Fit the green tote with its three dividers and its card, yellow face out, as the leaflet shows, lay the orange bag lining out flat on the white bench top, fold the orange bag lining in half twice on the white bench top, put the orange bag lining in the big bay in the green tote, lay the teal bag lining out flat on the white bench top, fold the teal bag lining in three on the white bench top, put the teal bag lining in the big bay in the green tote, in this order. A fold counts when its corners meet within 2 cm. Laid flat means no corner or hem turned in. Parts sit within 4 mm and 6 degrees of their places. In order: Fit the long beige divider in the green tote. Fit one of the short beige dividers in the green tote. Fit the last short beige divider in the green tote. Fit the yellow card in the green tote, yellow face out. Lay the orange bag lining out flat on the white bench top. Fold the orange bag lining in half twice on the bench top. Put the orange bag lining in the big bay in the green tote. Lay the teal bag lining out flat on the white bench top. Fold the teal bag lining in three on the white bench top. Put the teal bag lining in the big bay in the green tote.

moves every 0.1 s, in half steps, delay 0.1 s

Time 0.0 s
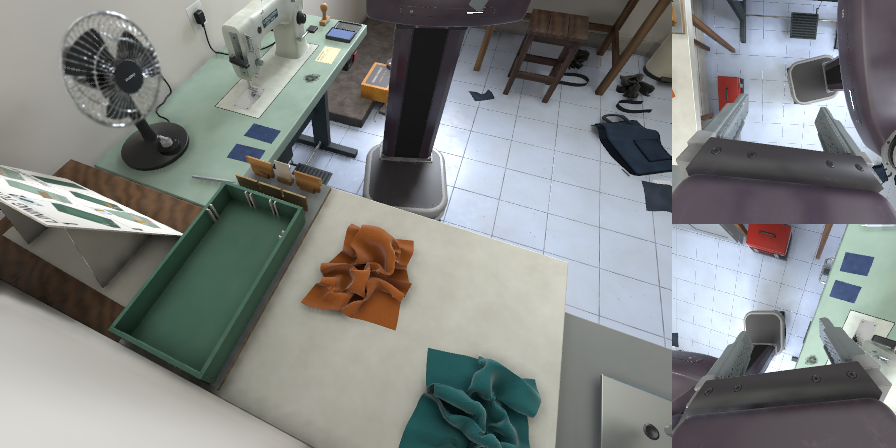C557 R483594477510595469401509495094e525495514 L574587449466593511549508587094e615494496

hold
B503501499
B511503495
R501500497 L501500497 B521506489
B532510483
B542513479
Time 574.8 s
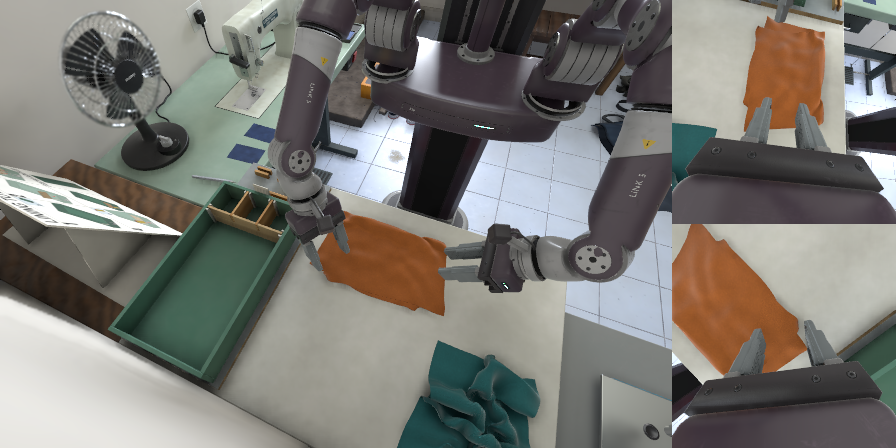C557 R492653327520592468415501447032e503553390 L545642319434569529540500592035e598553349

R517536489511532507483
R506532495507518505500
R496524498503506503500
R486514496
R481506495
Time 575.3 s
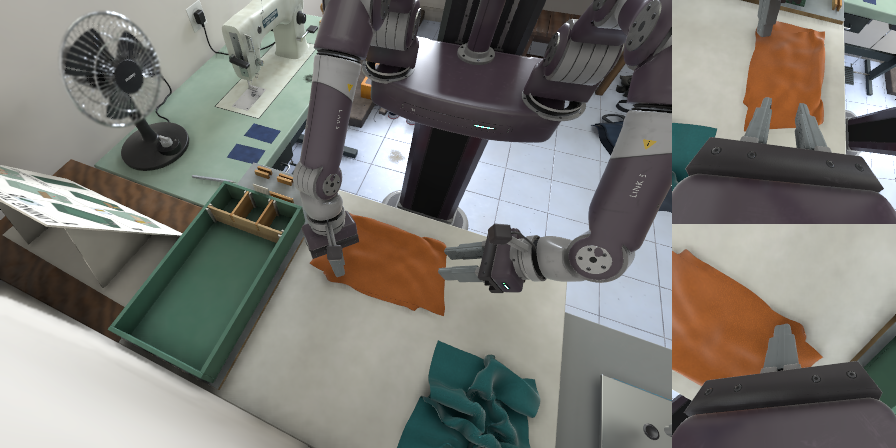C557 R493661324511595472407500464000e505557385 L545642319434569529540500592035e598553349

R479502494
R478500492
R478500492
R479500494
R486502496
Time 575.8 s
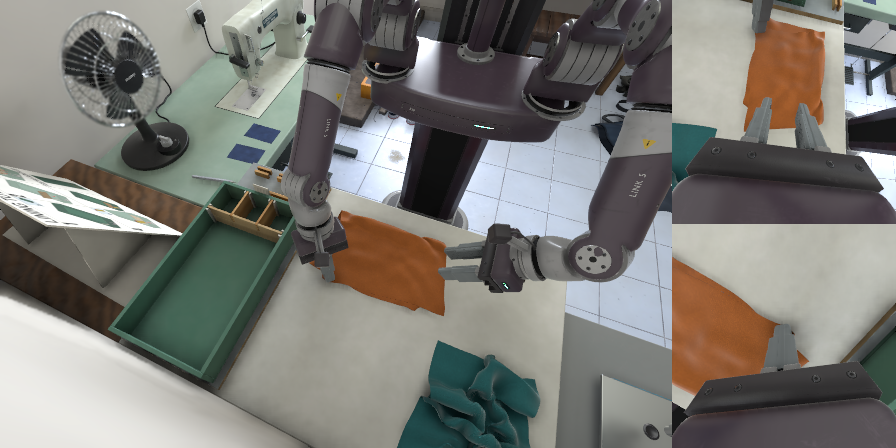C557 R487662322511595472407500464000e502560384 L545642319434569529540500592035e598553349

R494506500
R500508503
R503510503
hold
hold
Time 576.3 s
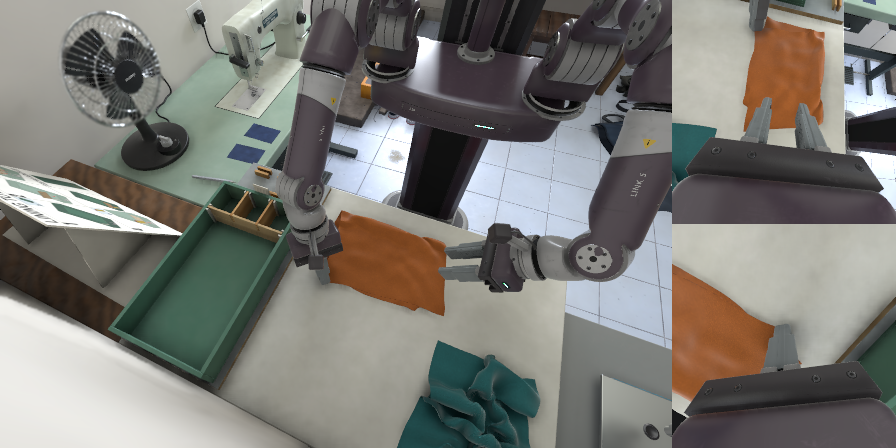C557 R486663322511595471407500464000e501561384 L545642319434569529540500592035e598553349

hold
hold
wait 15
R504492505499498498500
R508474509499494498512
R514464514493476495500
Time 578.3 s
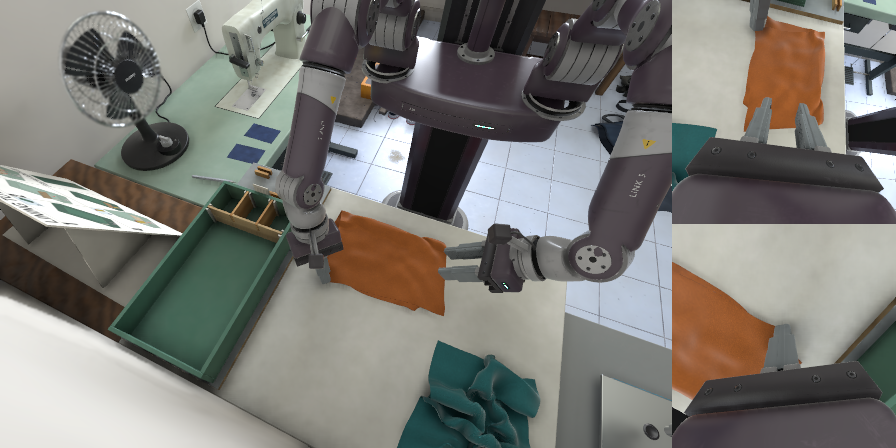C557 R487661322512595471408500462007e501559385 L545642319434569529540500592035e598553349

R525466521491458492517
R529472525488448489500
R532474528488444489512
R530474530488444489500
R529474528488448489500
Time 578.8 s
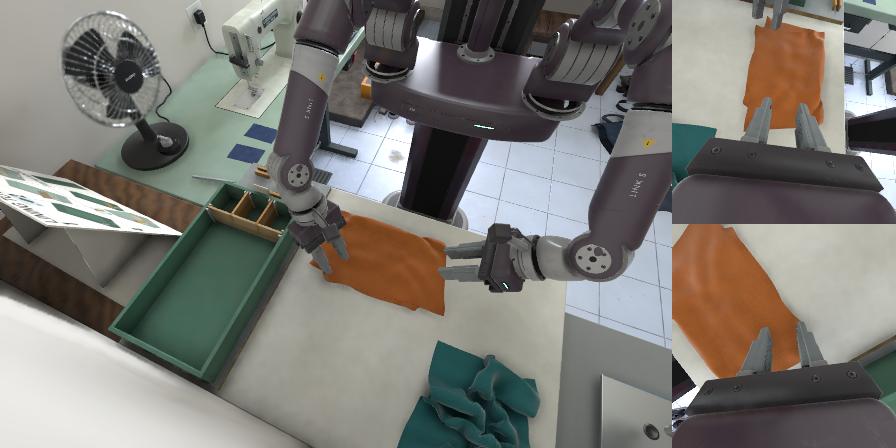C557 R494654328532590472433501426036e500555390 L545642319434569529540500592035e598553349

R518482519494468492500
R508492509497488497500
R503498503
hold
R502500499502498499497 L500502497500500500497
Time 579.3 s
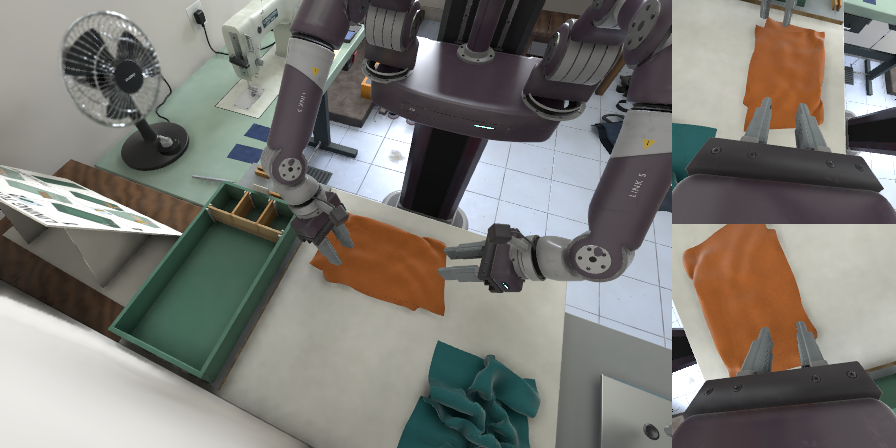C557 R496652330539588474444500417036e499555391 L545642319434569529540500592035e598553349

R496502485503486500500 L493516477502498499500
R490504472507474502500 L484532453505496496500
R484508466508468504500 L479542441506494495500
R486512468510468502497 L479546441506494498500
R492526478510476499500 L486550459504494499500
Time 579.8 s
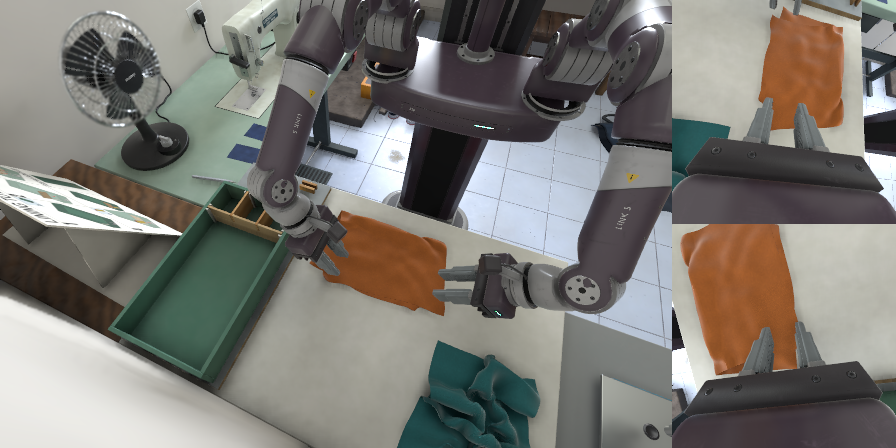C557 R493653324542590489463505407030e496565382 L541650308435570530538495592032e595565341

R495540488510486499500 L493552477502496499497
R497538497 L498542491
R500526500 L499528498
R501518504500500500500 L501520502
R501516504 L501516502
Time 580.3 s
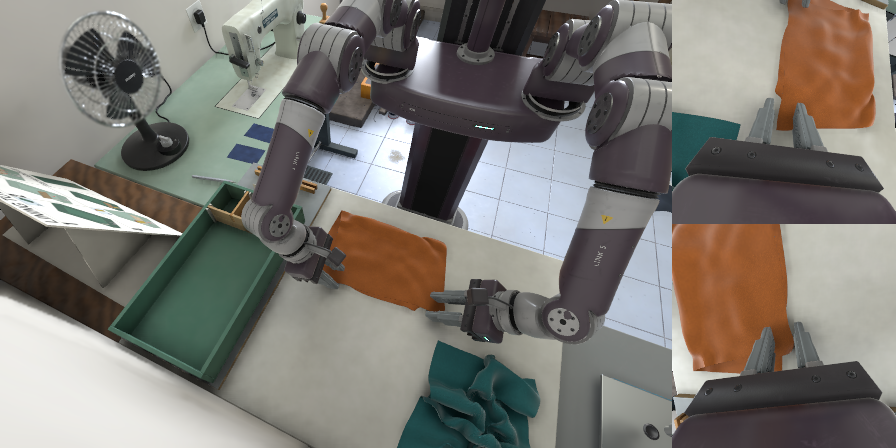C557 R493662322543590496470510405030e495575377 L540660305435570530536494593029e594575337

R501512502 L500510500
hold
hold
R500506500
R501504502500500500495 L500504500502498499496
R503504503502500499500 L500504503
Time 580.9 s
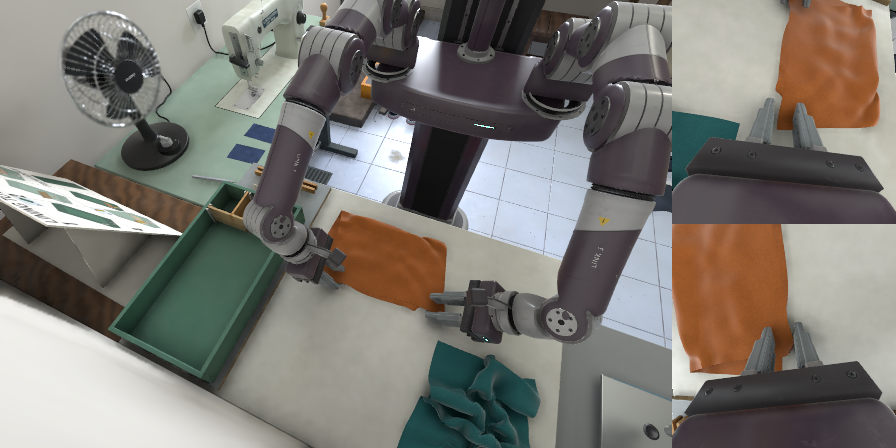C557 R493662322543590496470510405029e495576377 L540661305434569530536494593029e594576337

R502504506504500499496 L501504507503500497495
R504504507506500498500 L502504509
R504504507 L503504510504500499500
R505504509 L503504510502500499500
R505504509500500500500 L503504510499500498500
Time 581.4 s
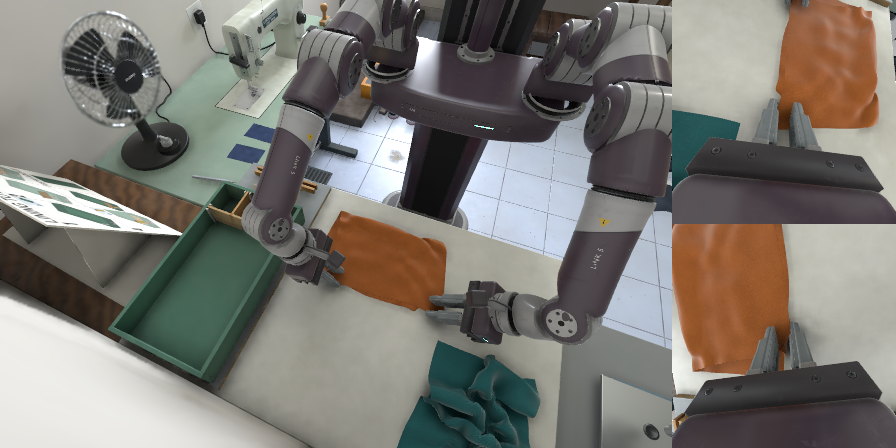C557 R493662322544590497470512405020e495576377 L540661305434569530535493593020e594575337

R504502507493500504500 L503502510491500502500
R505500509482500507500 L503500510482502507500
R504498507475500508500 L502498509475502511500
R502496506471500509500 L501498507471500512500
R501496504468500509500 L501496507469500510500
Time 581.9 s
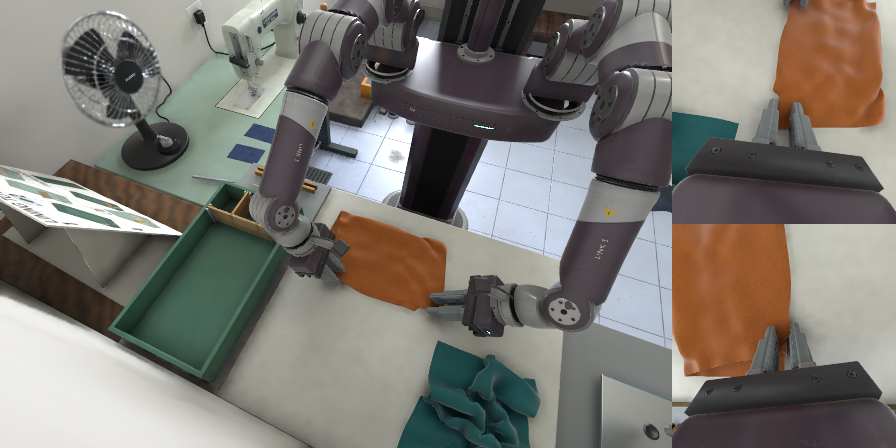C557 R493662323539591484470497405020e497568382 L540661306430569520536509593020e595570340

R501496504471500509500 L501498507471500509500
R501498504481500505500 L501500504481500505500
hold
L500502503498502501500
hold
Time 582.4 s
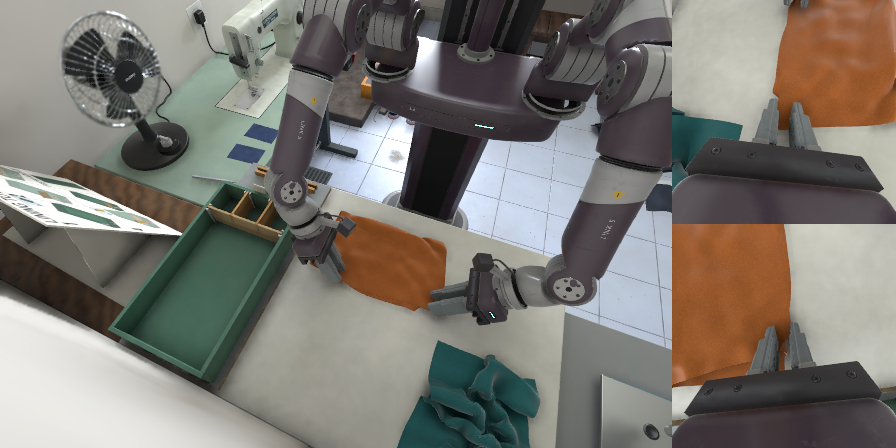C557 R493661323535588468470478407020e498564387 L541660306427567508534526590020e596568343

L500502503500500500500
L500504500503500497505
L499504498515500493500
L497506497529500488505
L498508494535500486500
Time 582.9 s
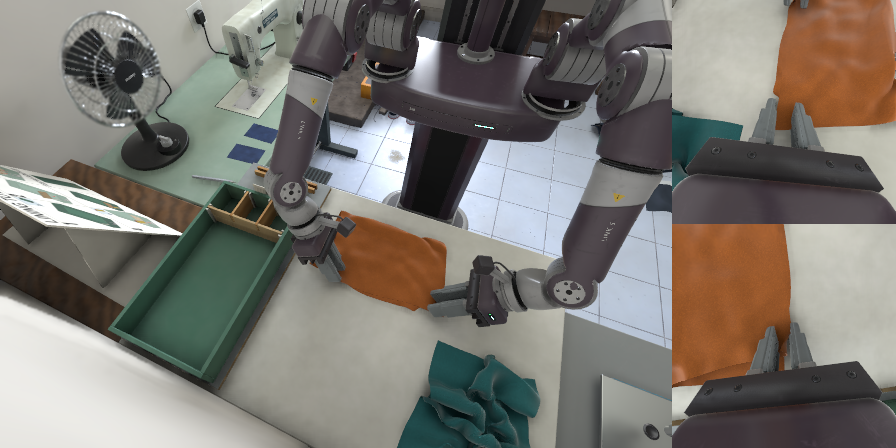C557 R493661323535588469470479407020e498564387 L540660306428568514535519592028e595570341

L498508494535498486500
L497506497527498488500
L500506500516500491494
L501504504509500495500
L501504507506500498497
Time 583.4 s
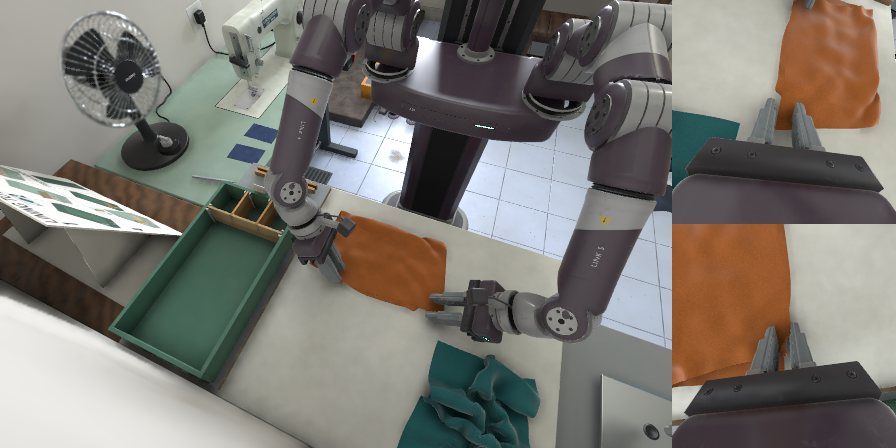C557 R493661323535588469470479407020e498564387 L540661304435570530536493593023e594575337

L502506509504500499500
L503504510506500498495
hold
L502506512505500496500
L502504512
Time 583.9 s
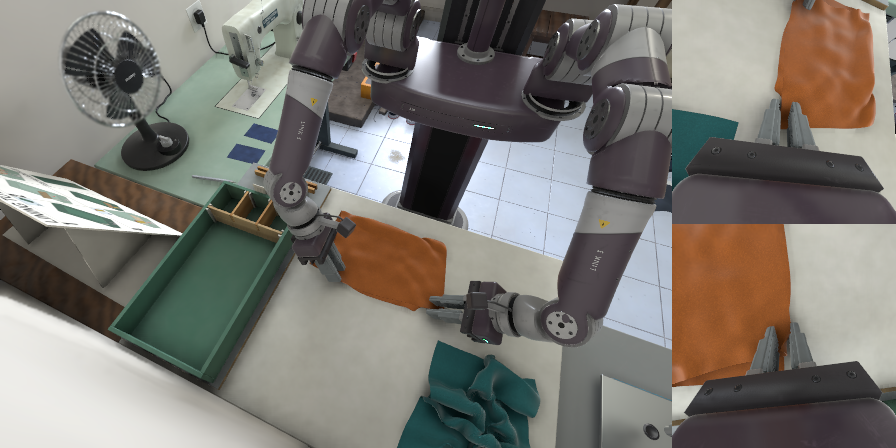C557 R493661323535588469470479407020e498564387 L540661305435569532535491593016e594576336

L502504512500502500500
hold
hold
hold
L501490507496500501521
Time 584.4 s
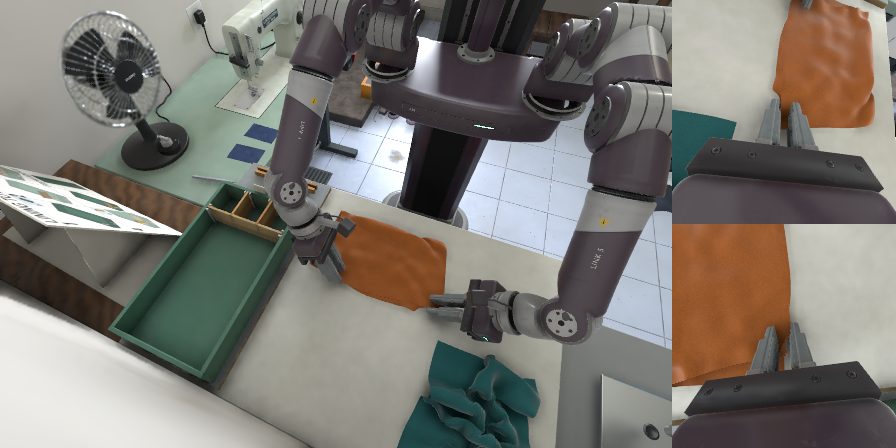C557 R493661323535588469470479407020e498564387 L540661305435569531536491593015e594575337

L499478508490500503500
L498478504490500503500
hold
hold
hold
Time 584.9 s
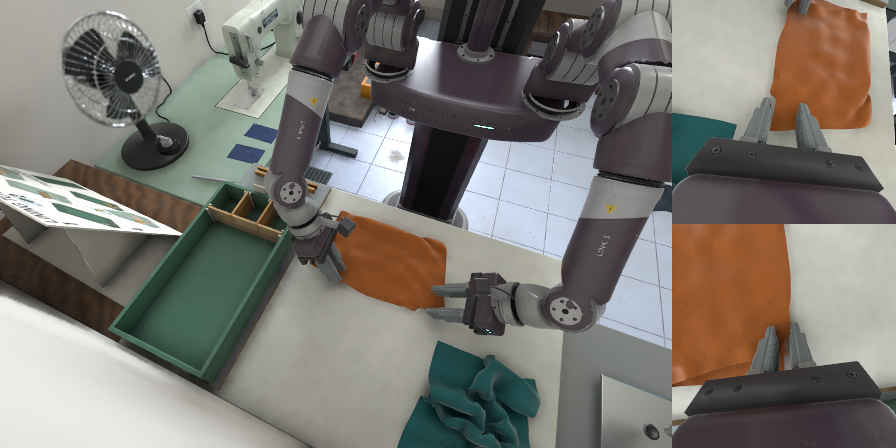C557 R493661323535588469470479407020e498564387 L540658306434570527536497593036e594571339

hold
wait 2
L499500498500502500497
L498504494500504500500
L499514496
L500522500
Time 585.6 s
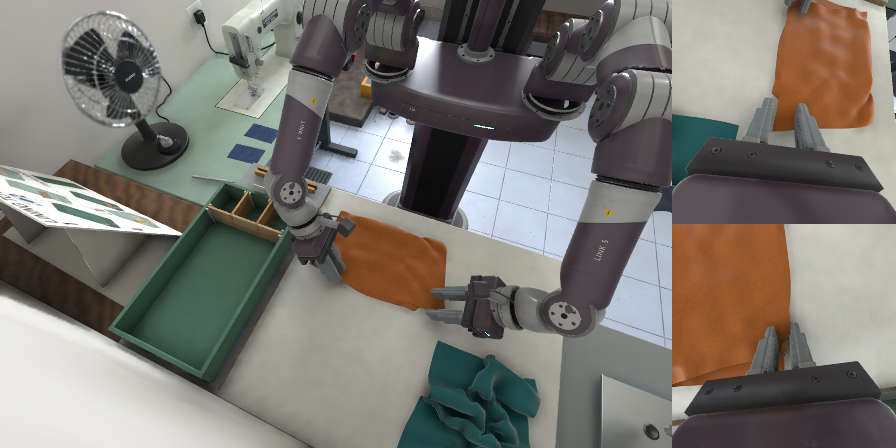C557 R493661323535588469470479407020e498564387 L540660305435570529538497593033e594573338

L500516503
hold
hold
hold
L501504502500500500496
L501504504
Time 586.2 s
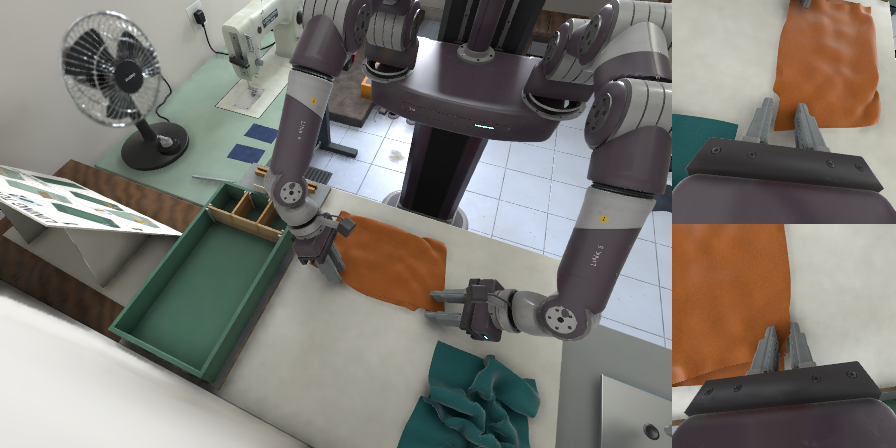C557 R493661323535588469470479407020e498564387 L540661305434569529538497593029e594575337

L502504506502500499496
L502504506
L502504506502500499496
L502504509
L502504509
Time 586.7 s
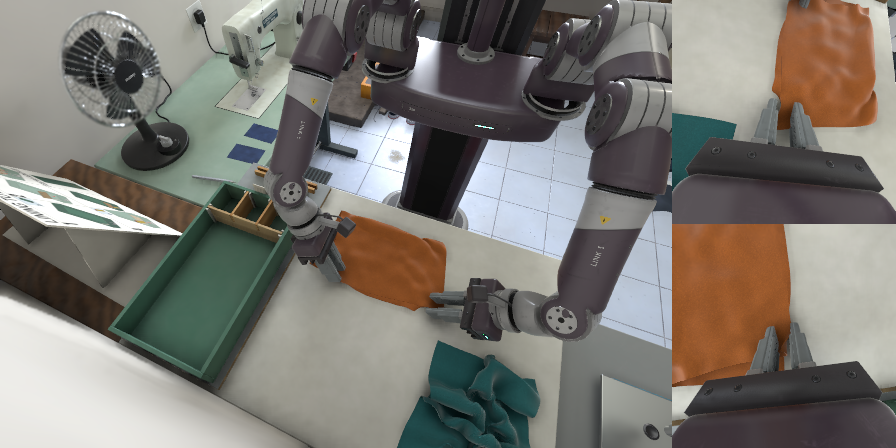C557 R493661323535588469470479407020e498564387 L540661306434569530537496593021e594574337

L502504509499500498500
L501504507494500500497
L502502509482500507500
L502500509469502513500
L502498509460502515500
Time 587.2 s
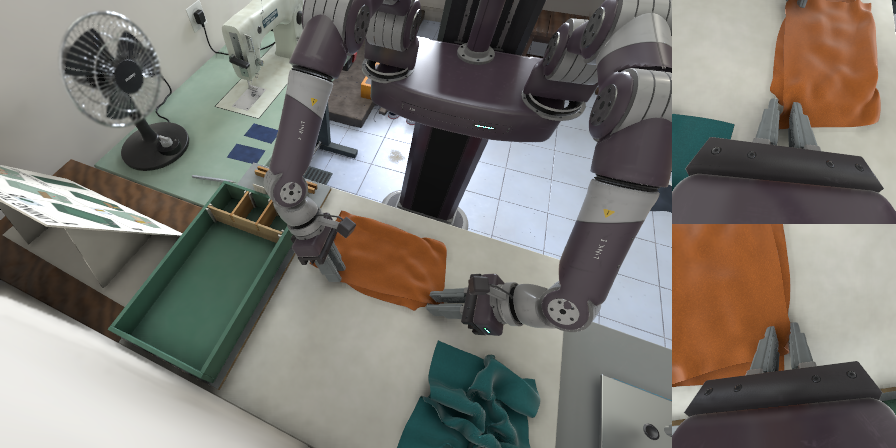C557 R493661323535588469470479407020e498564387 L541661307431569521537509592019e595571340

L502498509459500516497
L502500509462500514500
L501502507468500511500
L502504506472500510500
L502504506480500507500
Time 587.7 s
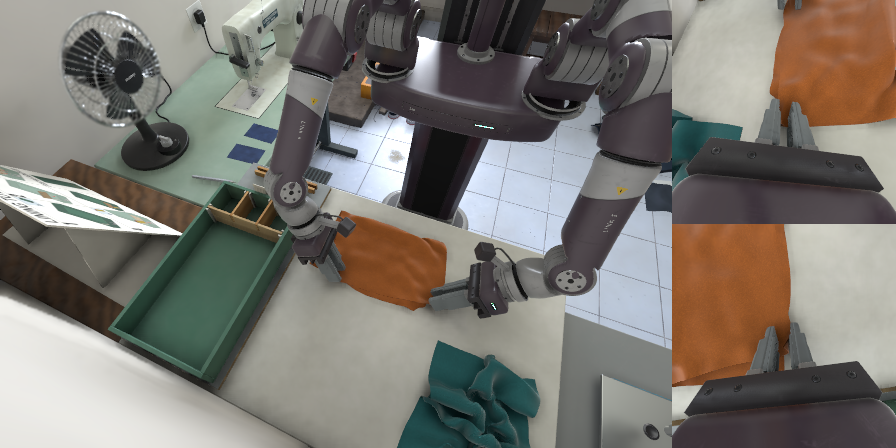C557 R493661323535588469470479407020e498564387 L541660308422563500534542584015e598568348

Re499500498 L500506506490500503500e511532541
hold
hold
hold
L501508504515500493497
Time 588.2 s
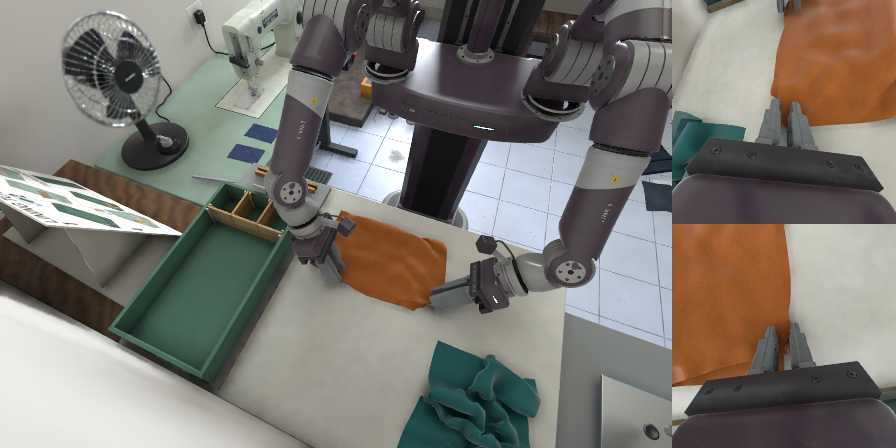C557 R493661324535588469470479407020e497564386 L541659308421561497533546582015e600572353

L501510504525500487500
L500510503519500489500
hold
L501506504502500499500
hold
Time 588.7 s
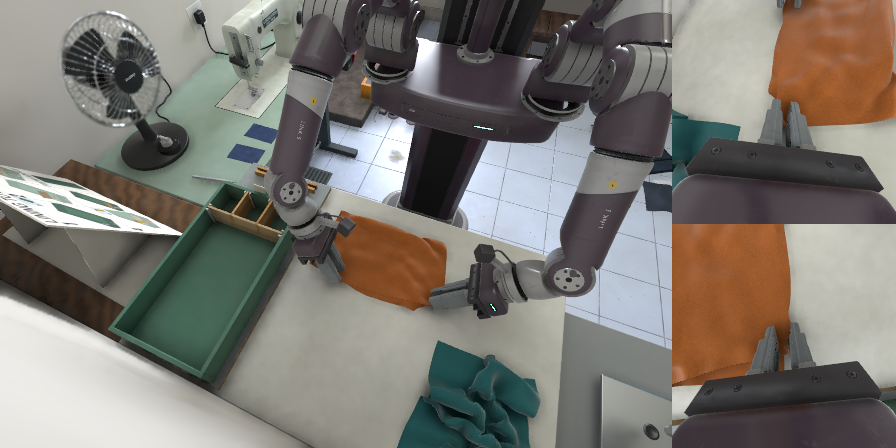C557 R493661324535588469470479407020e498564386 L541660308425565505535534587012e599571350

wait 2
R501502504501500502492 L501508504516500491497
R502504506507500499490 L501508504532500486494
R504506505526500491490 L500508503543500482500
R504504505542500485495 L501506504544500481500
R501504507533500490495 L502506506530500486500
